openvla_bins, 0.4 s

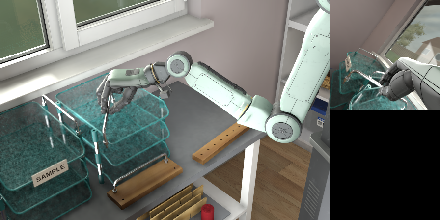R -173 -7 1356, -46 72 52, -89 -41 -22, 2, tips 19 44 149, 31 65 151, 8 67 150, -14 52 67. Base. Camera 1032, -3 -83 -56

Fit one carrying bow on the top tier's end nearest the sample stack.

93 114 138 127 79 98 0 128 128 128 128 128 128 128 128 128 128 128 128 128 128 128
